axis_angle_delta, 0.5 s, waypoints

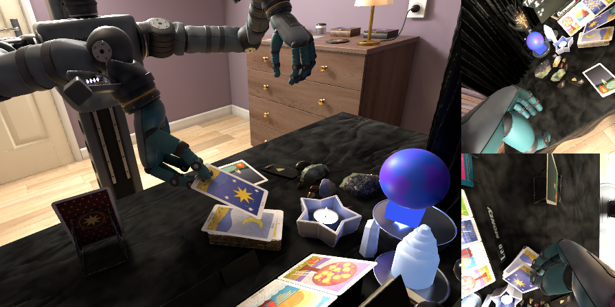R 586 1 105, 65 57 -50, -38 -33 -86, 0, tips 15 40 124, 24 53 125, 6 52 126, -9 41 61, -21 40 55. L 421 340 172, -14 0 -99, -99 0 14, 40, tips 15 -19 124, 21 -74 125, 4 -74 125, -12 -75 122, -28 -77 109. Camera 950 -179 346, -75 49 -46, 58 81 -7

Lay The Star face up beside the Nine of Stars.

right position: -11.7 4.1 -1.4; rotation: -0.04 0.11 -0.99 34.9; thumb: 0.1 0.5 -0.1; index: 0.0 -0.2 -0.1; middle: 0.0 -0.3 -0.2; ring: 0.0 0.0 0.0; little: 0.0 0.0 0.0
left position: 0.0 0.0 0.0; gripper: 4.0; thumb: 0.0 0.1 0.0; index: 0.0 0.0 0.0; middle: 0.0 0.0 0.0; ring: 0.0 0.0 0.0; little: 0.0 0.0 0.0
